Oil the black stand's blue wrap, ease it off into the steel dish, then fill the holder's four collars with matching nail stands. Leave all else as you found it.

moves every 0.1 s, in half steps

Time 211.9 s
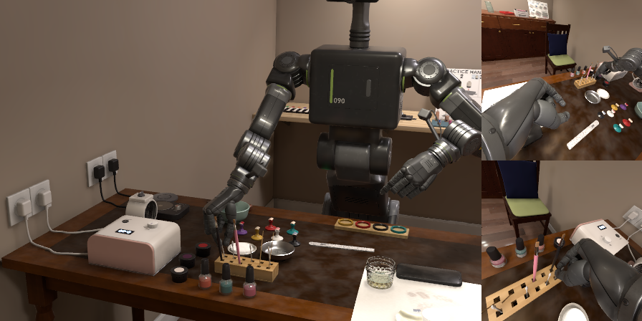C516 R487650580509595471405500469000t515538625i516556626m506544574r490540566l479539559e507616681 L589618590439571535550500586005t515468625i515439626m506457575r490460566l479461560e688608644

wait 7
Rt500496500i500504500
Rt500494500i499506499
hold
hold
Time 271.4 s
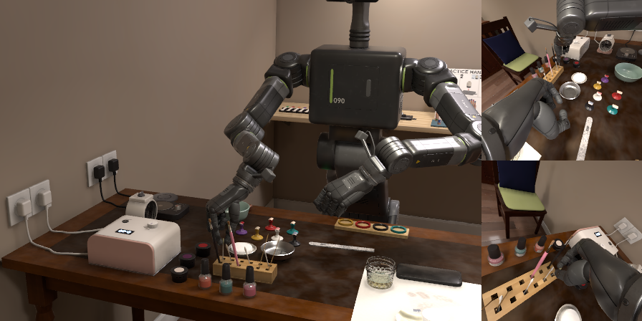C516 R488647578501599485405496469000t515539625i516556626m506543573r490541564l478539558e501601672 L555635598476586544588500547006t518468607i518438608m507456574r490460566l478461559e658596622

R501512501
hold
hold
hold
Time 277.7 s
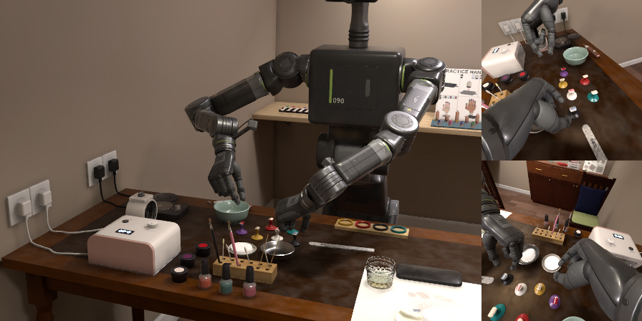C516 R498636624541589481457500410006t519534625i515566626m506543576r490540566l479539559e466599731 L534652612515589544595500468019t515477624i515430626m507456575r490460566l479461559e605591629

Rt548542473i506564483m496566549r495535552l495511534
Rt530553460i511560473m498598524r492587540l486549543
Rt499551458i508534479m500591488r494597509l478577520
Rt490531474i506514489l485571493
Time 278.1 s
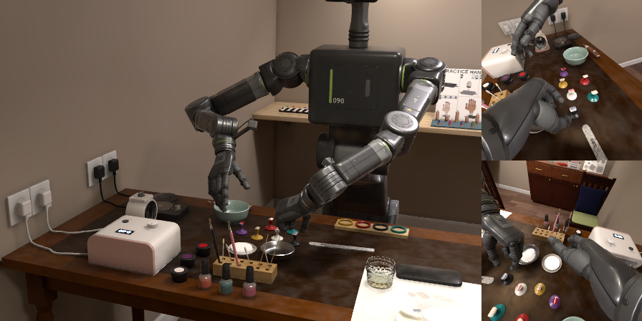C516 R498636624541589481457500410032t568589586i523636604m503635617r483616617l465582605e466599731 L534652612515589544595500468019t515477624i515430626m507456575r490460566l479461559e605591629

Rt495510490i503505495m501511492l493533487
R503498503t500498502i503498502m500486510l500509493
Rt496490512i503490509m500436521r501467517l502489507
Rt486485517i503477517m501400489r505415506l510449512
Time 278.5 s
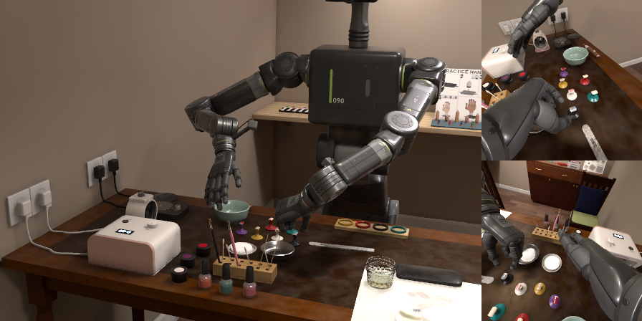C516 R498637624541589481457500410019t559598580i527636604m504628620r483634608l460616592e466599732 L534652612515589544595500468019t515477624i515430626m507456575r490460566l479461559e605591629

Rt476481514i502474517m501411448r507402464l517422485
Rt478486508r505436438l515435457
Rt486492504i500492504l511471456
Rt496497501i500497501l504497477
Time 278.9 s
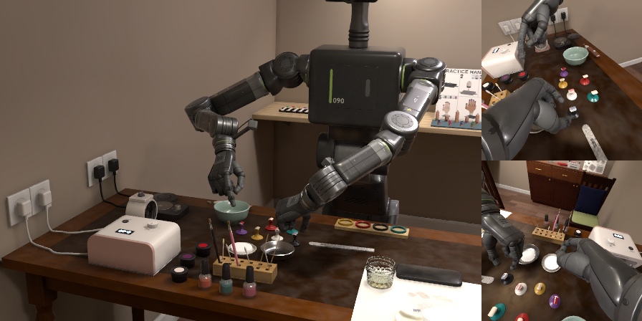C516 R498637624541589481457500410000t534579595i529611621m505539570r490537563l477536563e466599732 L534652612515589544595500468019t515477624i515430626m507456575r490460566l479461559e605591629

Rt499498500m500501495
Rt500499500i494506498l501501496
Ri495517491m500501497
Ri497517491
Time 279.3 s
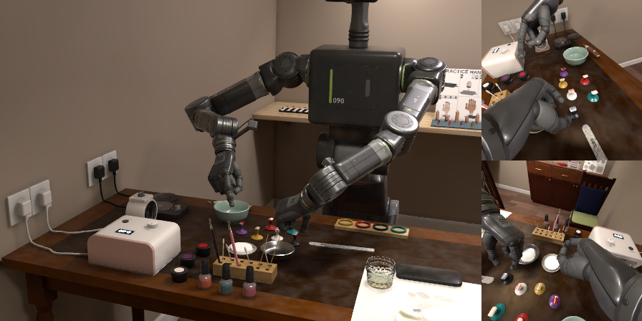C516 R498637624541589481457500410000t533578595i525617618m505540565r490538559l478537556e466599732 L534652612515589544595500468019t515477624i515430626m507456575r490460566l479461559e605591629

Ri501513491
Ri502512491
Ri501511491
Ri501511490
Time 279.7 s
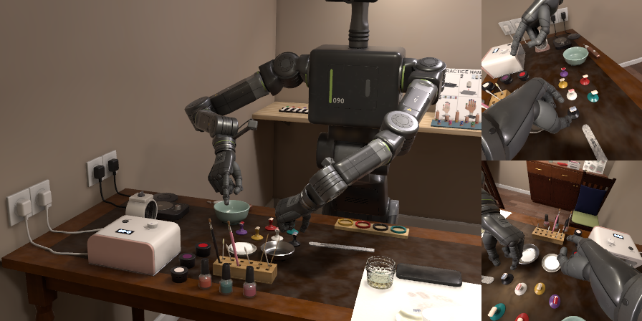C516 R498637624541589481457500410000t533578596i526635606m505540565r490538558l478537555e466599732 L534652612515589544595500468019t515477624i515430626m507456575r490460566l479461559e605591629

Ri501507492
Ri501505494
hold
Ri500502498
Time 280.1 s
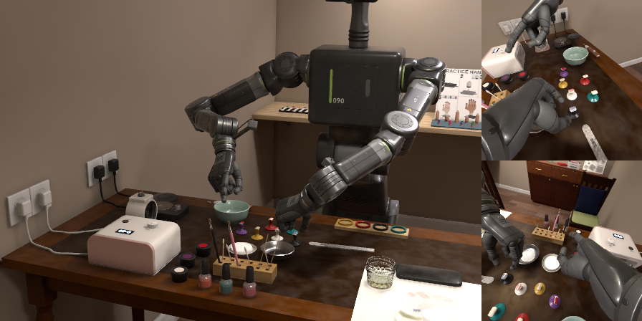C516 R498637624541589481457500410000t533578596i527643597m505540565r490538558l478537555e466599732 L534652612515589544595500468019t515477624i515430626m507456575r490460566l479461559e605591629

hold
hold
L504514510
L504530520
L507534520
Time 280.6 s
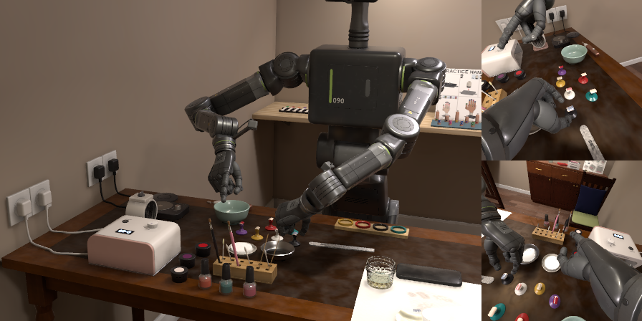C516 R498637624541589481457500410000t533578596i527644597m505540565r490538558l478537555e466599732 L534656614515589544595500468019t515477624i515430626m507456575r490460566l479461559e606594630

L508528515
L506524513e507510502
L505522514e507506499
L505512509e504504502
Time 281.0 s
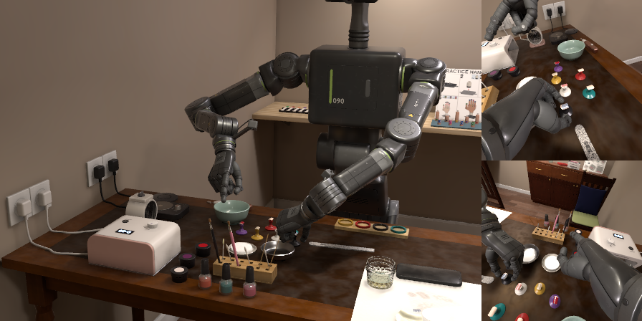C516 R498637624541589481457500410000t533578596i527644597m505540565r490538558l478537555e466599732 L535662617515589543595500468019t515477624i515430626m507456575r490460566l479461559e608596630

hold
hold
hold
Lt500494500i500506500
hold
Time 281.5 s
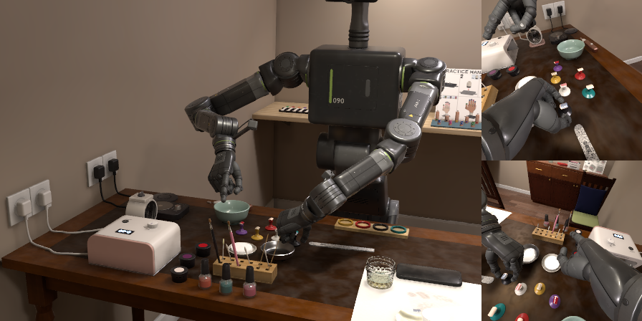C516 R498637624541589481457500410000t533578596i527644597m505540565r490538558l478537555e466599732 L536663617515589544595500468017t515476624i515431626m507456575r490460566l479461559e608597630

Li500506500
Lt500495500i501506500
Lt500496500i501506500
Lt500496500i501506500
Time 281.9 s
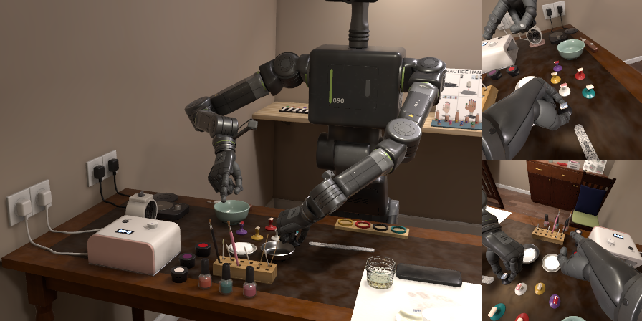C516 R498637624541589481457500410000t533578596i527644597m505540565r490538558l478537555e466599732 L536662617515589544595500468006t515469624i516439626m507456575r490460566l479461559e608597630

Lt500496500i501506500
Lt500496500i501506500
Lt500495500i501506500
Lt500498499i500503499
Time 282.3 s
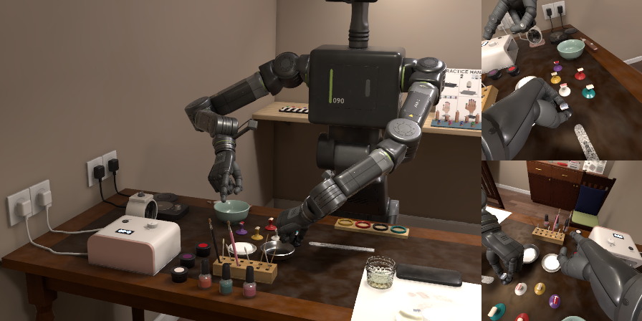C516 R498637624541589481457500410000t533578596i527644597m505540565r490538558l478537555e466599732 L535662617515589544595500468001t515466625i517444627m507456575r490460566l479461559e608597630

Lt501494498i501507497m500500498r500500499l500500499
Lt501490496i501511495m500500497r500500497l500500497
Lt501486495m500500497
Lt501484495i501510495m500500497r500500497
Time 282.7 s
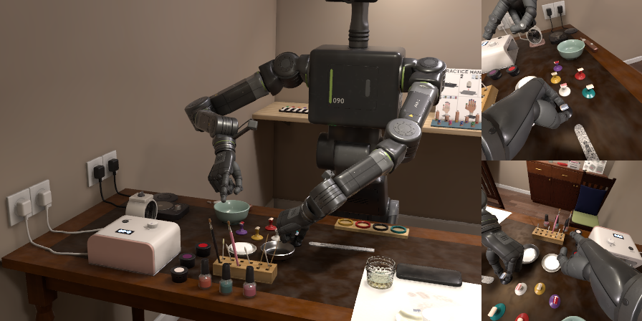C516 R498637624541589481457500410000t533578596i527644597m505540565r490538558l478537555e466599732 L536663617515589544595500468000t515466624i516446626m507456572r490460564l479461557e608597630

Lt501485496i502513495m500500497r500500497l501499498
Lt501487497m500500497l501499498
Lm500500497r500500497l500499498
R507500502500498500500 L501484501
